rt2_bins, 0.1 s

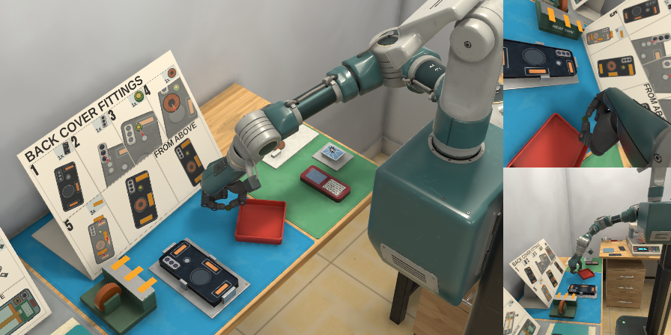R 514 15 44, -8 -19 -98, 72 67 -19, 2, tips 18 34 106, 19 57 108, 7 44 67, -10 41 60, -21 40 54. Base. Camera -302 811 1294, 48 -52 -70, -74 -67 -1

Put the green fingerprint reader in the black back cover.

0 125 143 128 132 124 114 255 128 128 128 128 128 128 128 128 128 128 128 128 128 128 128 128 128 128
